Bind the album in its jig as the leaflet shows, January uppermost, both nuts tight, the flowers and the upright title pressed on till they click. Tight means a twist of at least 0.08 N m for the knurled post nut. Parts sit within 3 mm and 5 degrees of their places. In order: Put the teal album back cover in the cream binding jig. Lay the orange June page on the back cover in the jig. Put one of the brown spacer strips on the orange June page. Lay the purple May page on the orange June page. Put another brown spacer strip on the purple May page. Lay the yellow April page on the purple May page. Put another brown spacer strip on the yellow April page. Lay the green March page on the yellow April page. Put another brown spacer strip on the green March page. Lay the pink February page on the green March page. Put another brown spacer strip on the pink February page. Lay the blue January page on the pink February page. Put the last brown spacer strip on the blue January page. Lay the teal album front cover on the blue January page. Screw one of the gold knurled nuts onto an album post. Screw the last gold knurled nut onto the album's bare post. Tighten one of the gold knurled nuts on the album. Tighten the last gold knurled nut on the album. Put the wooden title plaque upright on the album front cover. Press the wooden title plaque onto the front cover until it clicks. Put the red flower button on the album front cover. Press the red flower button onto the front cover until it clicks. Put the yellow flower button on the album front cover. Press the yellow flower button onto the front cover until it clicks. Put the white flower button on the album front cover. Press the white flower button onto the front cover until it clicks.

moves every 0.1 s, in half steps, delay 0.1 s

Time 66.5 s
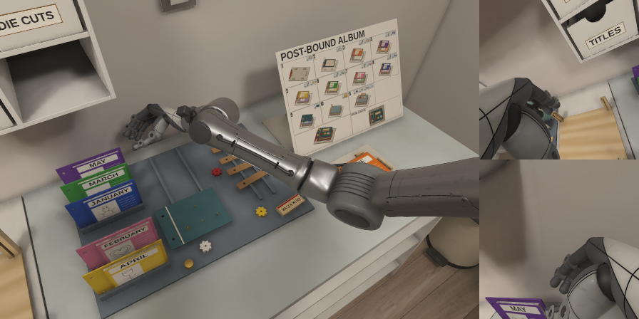C548 R437642396424553463450489586024t515530634i525571636m506571635r488571631e560626341 L404578282500600500581500441103t509510633i525388635m507387635r489387631e430553180

R504498500
hold
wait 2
R500502498
R494506496498500500500
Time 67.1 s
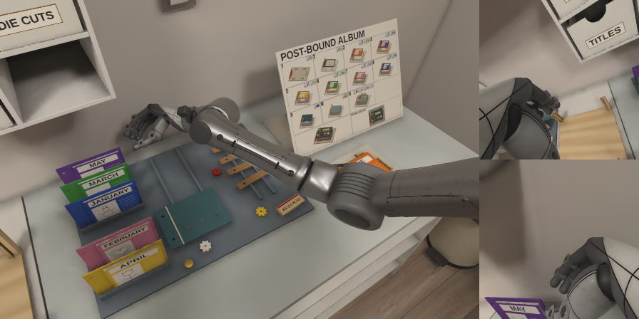C548 R437642396424553463450489586024t515530634i525571636m506571635r488571631e560626341 L404578282500600500581500441103t509510633i525388635m507387635r489387631e430553180

R488510493498502500500
R483512489
R479516487
R477516487
